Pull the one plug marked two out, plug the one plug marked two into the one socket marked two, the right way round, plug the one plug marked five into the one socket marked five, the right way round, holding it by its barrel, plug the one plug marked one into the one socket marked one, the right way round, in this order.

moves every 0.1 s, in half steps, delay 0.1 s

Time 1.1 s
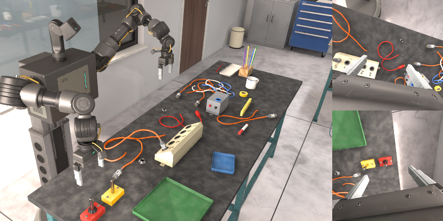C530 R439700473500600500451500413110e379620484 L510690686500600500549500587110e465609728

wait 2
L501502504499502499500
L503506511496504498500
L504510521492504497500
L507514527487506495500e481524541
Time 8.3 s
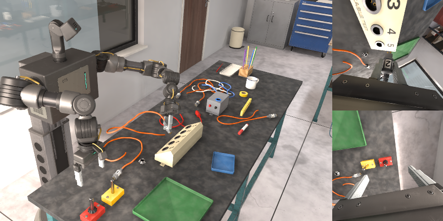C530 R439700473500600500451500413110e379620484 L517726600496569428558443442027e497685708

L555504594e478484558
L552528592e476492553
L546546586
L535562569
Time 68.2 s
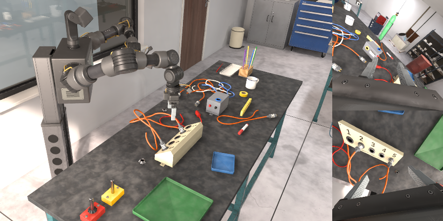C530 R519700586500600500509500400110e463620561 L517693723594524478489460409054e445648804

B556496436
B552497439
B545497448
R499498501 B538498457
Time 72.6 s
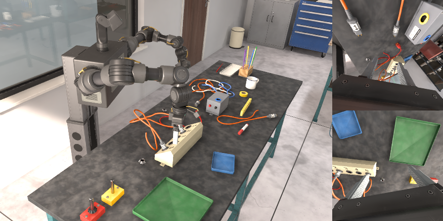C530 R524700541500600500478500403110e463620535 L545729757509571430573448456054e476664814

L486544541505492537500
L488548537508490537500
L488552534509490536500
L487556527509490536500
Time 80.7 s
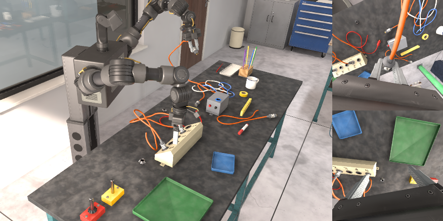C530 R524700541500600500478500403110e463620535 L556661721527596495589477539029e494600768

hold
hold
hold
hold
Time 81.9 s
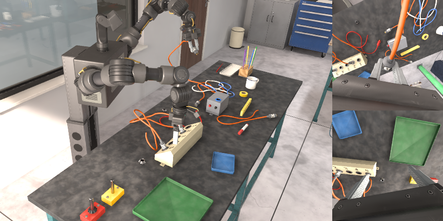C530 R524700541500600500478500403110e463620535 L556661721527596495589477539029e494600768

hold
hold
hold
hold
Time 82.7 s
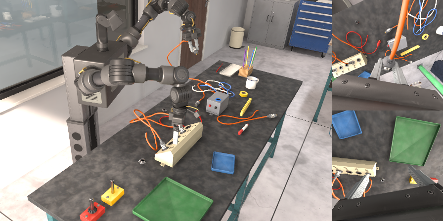C530 R524700541500600500478500403110e463620535 L556661721527596495589477539029e494600768

hold
hold
hold
hold
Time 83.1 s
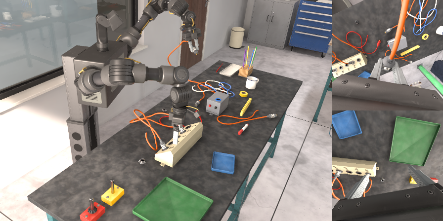C530 R524700541500600500478500403110e463620535 L556661721527596495589477539029e494600768

hold
hold
hold
hold
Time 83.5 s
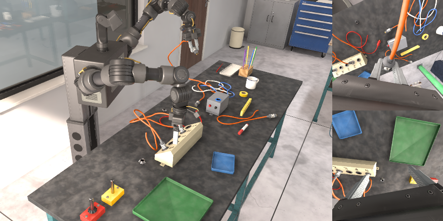C530 R524700541500600500478500403110e463620535 L556661721527596495589477539029e494600768

hold
L484488474503500503500e495482477
L466480447505502509500e487462449
L451478423511504517500e490452415
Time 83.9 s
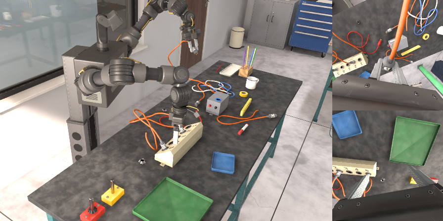C530 R525700542500600500478500403110e463620535 L554659718526597496589478539029e493598767

L444482410514506526500e495452388
L444492407518504533500e497456367
L445502411519504534500e496466357
L448516414519502534500e499482357
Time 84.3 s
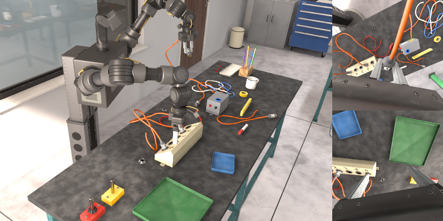C530 R524700541500600500478500403110e463620535 L542657700507600506594492534029e492588745

L449526413519500532500e497496356
L455540413516498526500e504512374
L459552414514494520500e518530403
L468568420510488513500e538542436
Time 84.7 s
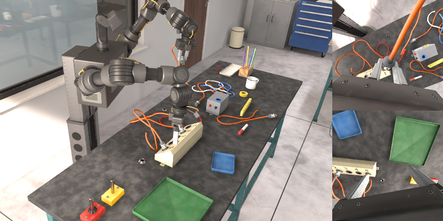C530 R524700541500600500478500403110e464620535 L532663681486597518594507535029e492587715

L477580430507484504500e552550461
L490590440503480497500e558556483
L495596446499478493500e562562493
L501600452499476490500e559564498
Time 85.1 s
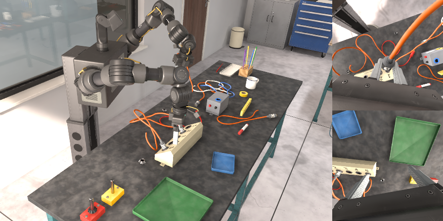C530 R524700541500600500478500403110e463620535 L528681666481596520588508546029e502597704

L507602455497474489500e558568497
L511604459496474487500e555572494
L515606464496474487500e551576493
L519606468496472490500
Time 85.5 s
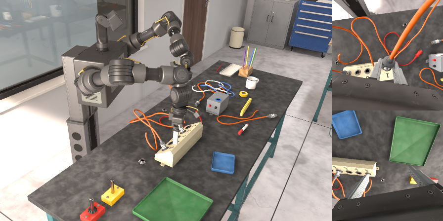C530 R524700541500600500478500403110e463620535 L529703656485598515579502562029e515612702

L523606469497472494500
L526606472501472499500
L529602475504474502500
L529596475507476504500
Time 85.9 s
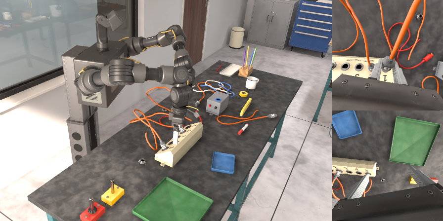C530 R524700541500600500478500403110e463620535 L534726650485598512565501576029e523630697

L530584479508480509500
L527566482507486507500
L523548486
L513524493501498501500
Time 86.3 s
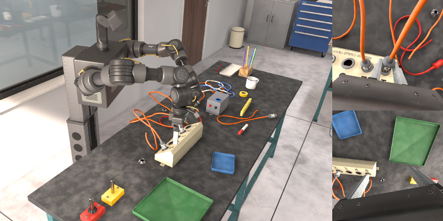C530 R524700541500600500478500403110e463620535 L540742645477596515554500584029e524647685

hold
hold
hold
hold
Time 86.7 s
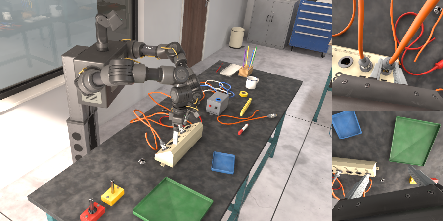C530 R524700541500600500478500403110e463620535 L541744645477596514554500584028e523651682

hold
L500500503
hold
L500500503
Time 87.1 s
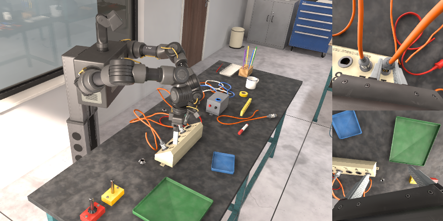C530 R524700541500600500478500403110e463620535 L541744645477596514554500584028e523651683

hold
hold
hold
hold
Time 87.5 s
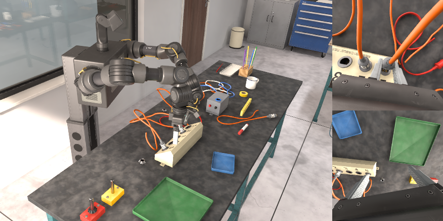C530 R524700541500600500478500403110e463620535 L541745645477596514554500584028e523651683

hold
L503504500496502490500
L504508499490502481500
L506508497488502479500
L506506497488502479500
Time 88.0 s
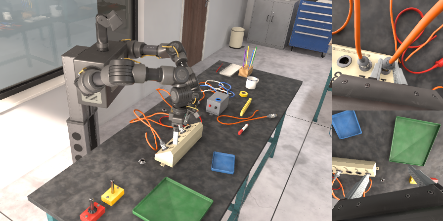C530 R524700541500600500478500403110e463620535 L542746645484598512555499584028e525650687

L504504499492502483500
L501502499495502489500
hold
hold
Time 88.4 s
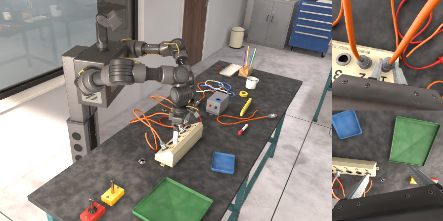C530 R524700541500600500478500403110e463620535 L543747644497600505556498583028e527649693

hold
hold
hold
hold
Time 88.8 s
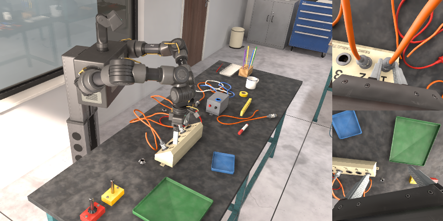C530 R524700541500600500478500403110e463620535 L543747644497600505556498583028e528649694

hold
hold
hold
hold
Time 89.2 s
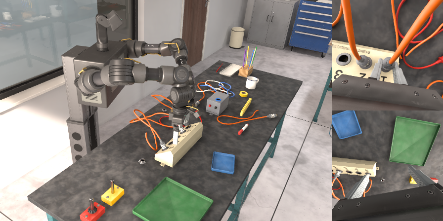C530 R524700541500600500478500403110e463620535 L543747644497600505556498583028e528649694

hold
hold
L500500500499498501500
L503502500
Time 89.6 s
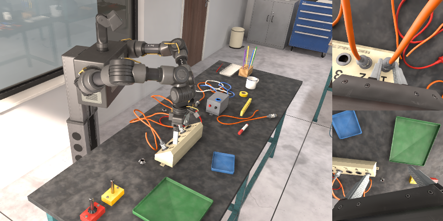C530 R524700541500600500478500403110e463620535 L543747644497600505556498583028e528649694

L506508497499498501500
L507512496
L509516495500500500500e503524497
L510518493e502528493
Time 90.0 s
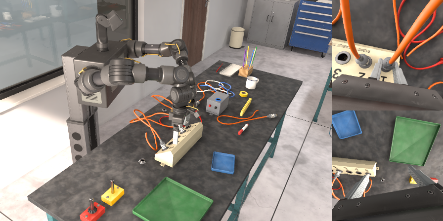C530 R524700541500600500478500403110e463620535 L543748644496600503555499584028e528650694

L513522493
L514524492
L516528490
L516528490
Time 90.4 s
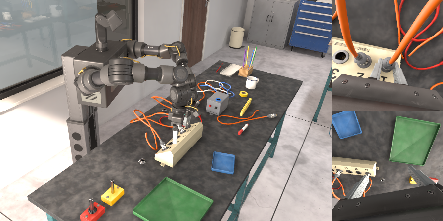C530 R524700541500600500478500403110e464620535 L545750643496600503555500584028e528654692

L514524492
L509516495
L503506500
L497496503
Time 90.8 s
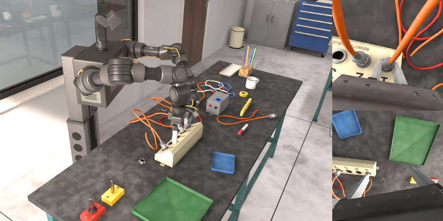C530 R523699542500600500478500403110e464620535 L546752642496600503555499584028e528656691

L496494504
hold
hold
hold
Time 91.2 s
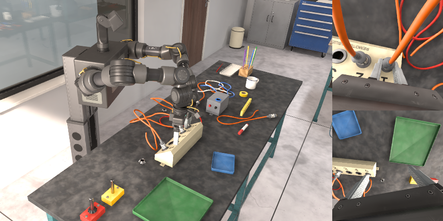C530 R525700541500600500478500403110e463620535 L546752642496600503555500584028e528655693

L496494501500502500526
hold
hold
hold
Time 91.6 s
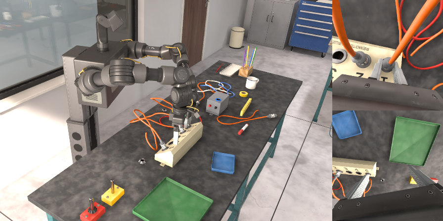C530 R525700541500600500478500403110e463620535 L546752642496600503555500584031e528655693

L499498501
hold
L503496500
L501476499
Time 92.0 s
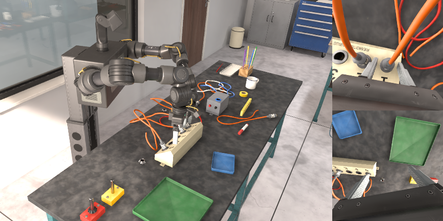C530 R524700541500600500478500403110e463620535 L545751643496600503555500583054e528655693

L502450496500498500500
L501424499
L500408500
L500402500e484430504
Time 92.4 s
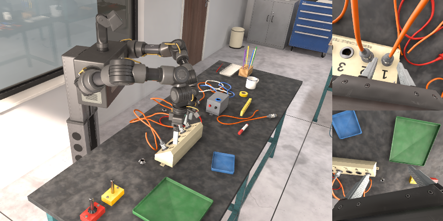C530 R524700541500600500478500403110e463620535 L546741642496600503554500584054e527648694

L500400500
L499408501
L499422501
L499456501
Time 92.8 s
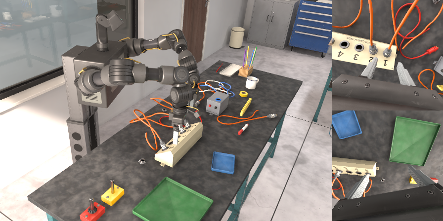C530 R524700541500600500478500403110e464620535 L546719642497600503555500584054e523632695

hold
hold
hold
hold
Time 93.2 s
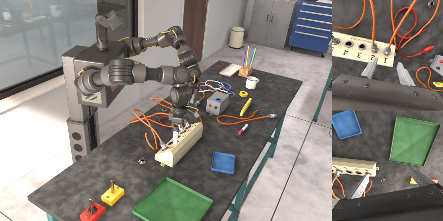C530 R524700541500600500478500403110e463620535 L546715642496600503555500584054e523631695

L500500500
hold
hold
hold
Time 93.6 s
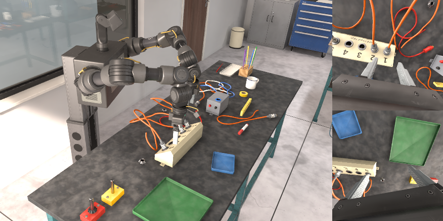C530 R524700541500600500478500403110e463620535 L546715642496600503554500584054e523631695

hold
hold
hold
hold
